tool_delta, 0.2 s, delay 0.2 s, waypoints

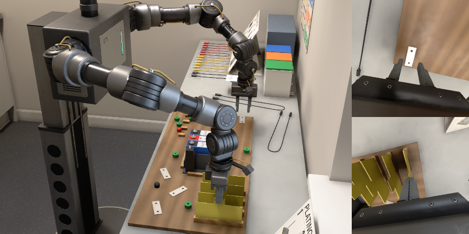R 129 891 1107, 0 100 0, -18 0 -98, 0. L 298 937 1801, 0 100 0, -99 0 15, 39. Base. Camera 1009, 0 48 88, 100 1 0

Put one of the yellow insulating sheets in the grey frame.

R499498460500500501499 L499501499500499499500 B500500500
